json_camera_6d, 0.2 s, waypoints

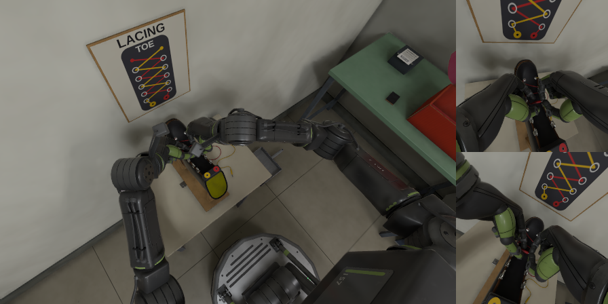R -94 -13 675, -23 54 81, -62 -72 30, 0, tips 17 38 107, 20 51 108, 7 44 67, -10 42 60, -22 41 55. L -115 -1 660, 66 13 74, 57 56 -61, 6, tips 15 -32 125, 15 -62 126, 6 -44 74, -10 -40 66, -21 -39 60. Base. Camera 800, 11 -42 -90
{"right": {"position": [-0.094, -0.013, 0.675], "rotation": [-0.746, 0.436, -0.503, -0.625, -0.721, 0.301], "gripper": 0.000, "thumb": [0.017, 0.038, 0.107], "index": [0.020, 0.051, 0.108], "middle": [0.007, 0.044, 0.067], "ring": [-0.010, 0.042, 0.060], "little": [-0.022, 0.041, 0.055]}, "left": {"position": [-0.115, -0.001, 0.660], "rotation": [0.489, -0.821, -0.295, 0.568, 0.556, -0.606], "gripper": 0.006, "thumb": [0.015, -0.032, 0.125], "index": [0.015, -0.062, 0.126], "middle": [0.006, -0.044, 0.074], "ring": [-0.010, -0.040, 0.066], "little": [-0.021, -0.039, 0.060]}, "base": [0.000, 0.000, 0.000]}

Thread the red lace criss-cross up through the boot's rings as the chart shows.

{"right": {"position": [-0.094, -0.014, 0.676], "rotation": [-0.747, 0.437, -0.502, -0.624, -0.721, 0.301], "gripper": 0.000, "thumb": [0.018, 0.041, 0.105], "index": [0.019, 0.048, 0.105], "middle": [0.007, 0.044, 0.067], "ring": [-0.010, 0.042, 0.060], "little": [-0.021, 0.040, 0.054]}, "left": {"position": [-0.115, -0.001, 0.660], "rotation": [0.490, -0.821, -0.294, 0.569, 0.556, -0.606], "gripper": 0.000, "thumb": [0.015, -0.038, 0.125], "index": [0.016, -0.056, 0.126], "middle": [0.006, -0.044, 0.074], "ring": [-0.010, -0.041, 0.065], "little": [-0.021, -0.039, 0.060]}, "base": [0.000, 0.000, 0.000]}
